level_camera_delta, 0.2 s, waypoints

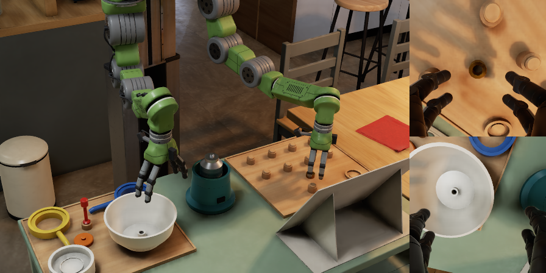R -102 961 1292, 0 100 0, 66 0 75, 126, tips 18 -74 147, 18 74 147, -18 74 147, -18 -74 147. L 398 1092 1574, 0 100 0, 28 0 96, 75, tips 19 45 146, 18 -45 147, -18 -45 147, -18 45 147. Base. Camera 1144, 1 53 85, 100 -2 0

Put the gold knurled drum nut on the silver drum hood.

R500500500500501500500r500500500 L499500499500500500501t500500500i500499500m500500500r500501500 B500500500
